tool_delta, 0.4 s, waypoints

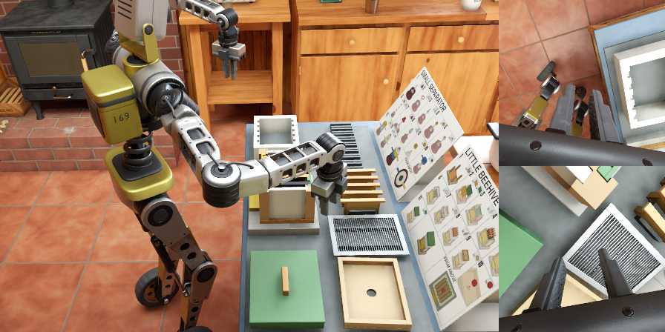R 185 905 982, 7 99 10, 58 -12 80, 40. L -98 823 1602, 0 100 0, 87 0 -50, 18. Base. Camera 1877, -2 61 79, 100 4 0

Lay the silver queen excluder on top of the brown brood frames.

R448458579498497518501 B500500500
